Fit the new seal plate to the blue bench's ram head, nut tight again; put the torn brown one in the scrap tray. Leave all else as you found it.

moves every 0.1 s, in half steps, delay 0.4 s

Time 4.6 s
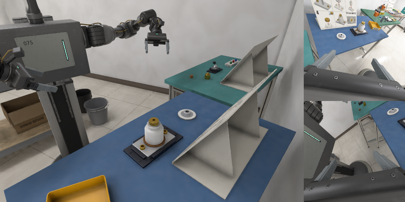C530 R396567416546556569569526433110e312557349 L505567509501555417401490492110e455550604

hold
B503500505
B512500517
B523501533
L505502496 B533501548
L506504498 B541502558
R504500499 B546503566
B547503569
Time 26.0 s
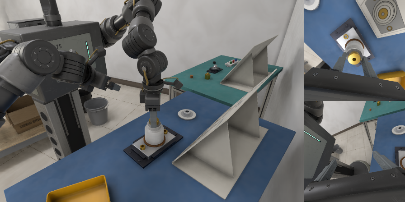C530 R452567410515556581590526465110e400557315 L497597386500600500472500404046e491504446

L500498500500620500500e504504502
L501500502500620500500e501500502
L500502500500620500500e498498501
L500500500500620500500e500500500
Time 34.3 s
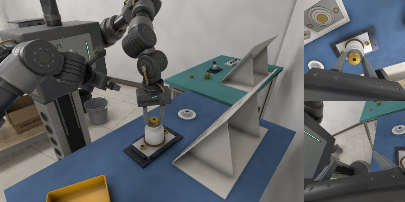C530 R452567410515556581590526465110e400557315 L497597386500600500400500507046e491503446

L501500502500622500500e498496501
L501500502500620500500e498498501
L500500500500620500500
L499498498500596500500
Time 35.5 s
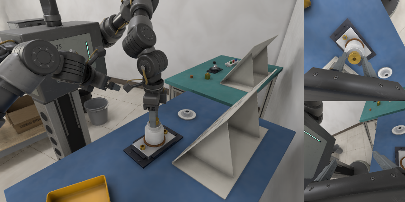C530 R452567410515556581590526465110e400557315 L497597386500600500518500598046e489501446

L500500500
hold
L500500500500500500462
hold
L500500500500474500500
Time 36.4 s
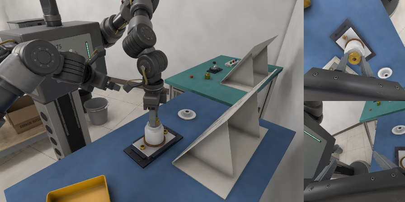C530 R452567410515556581590526465110e400557315 L497597386500600500517500599035e489501446

L500500500500380500500
L500500500500378500500
L500500500500378500500
L500500500500380500500e510518500
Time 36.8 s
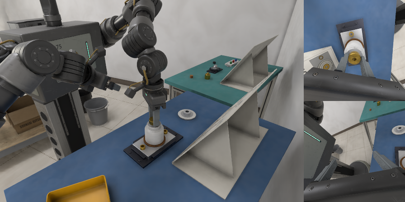C530 R452567410515556581590526465110e400557315 L497597386500600500450500587035e493506446

L500500500500380500500e504508499
L500500500500380500500e502504499
L500500500500378500500e500500500
L500500500500378500500e498496501
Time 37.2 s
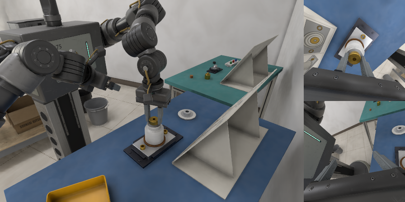C530 R452567410515556581590526465110e400557315 L497597386500600500402500521035e496511446

L500500500500378500500e500500500
L500500500500378500500e501500502
L500500500500378500500e498496501
L500500500500380500500
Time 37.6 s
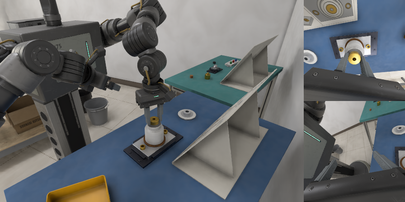C530 R452567410515556581590526465110e400557315 L497597386500600500418500442035e496511446

L500500500500380500500e501502502
L500500500500380500500e498496501
L500500500500378500500e497494500
L500500500500378500500e502500503
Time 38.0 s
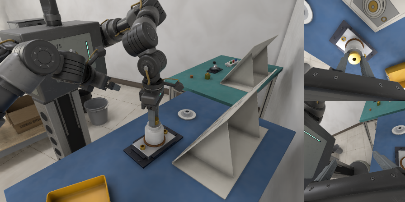C530 R452567410515556581590526465110e400557315 L497597386500600500489500401035e496511446

L500500500500378500500e500500500
L500500500500378500500e500500500
L500500500500378500500e500500500
L500500500500380500500e500500500
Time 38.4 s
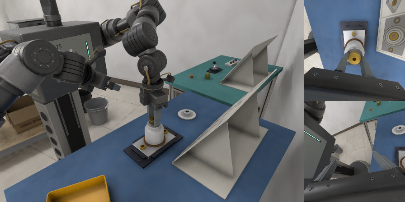C530 R452567410515556581590526465110e400557315 L497597386500600500566500424035e496511447

L500500500500380500500
L500498500500378500500e502504499
L500498500500378500500
L500500500500404500500
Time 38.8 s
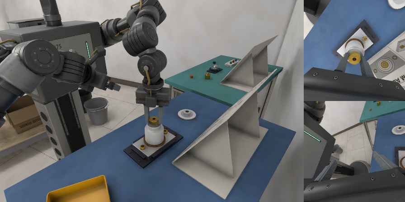C530 R452567410515556581590526465110e400557315 L497596386500600500600500498035e496511447

L500500500500448500500
hold
hold
hold
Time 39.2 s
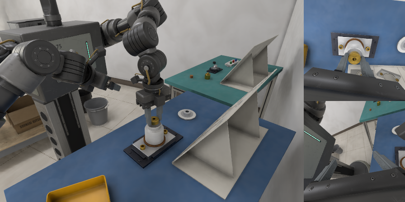C530 R452567410515556581590526465110e400557315 L497596386500600500570500572035e497513447

L500500500500500500511
hold
hold
hold
L498498501500526500500e494488499
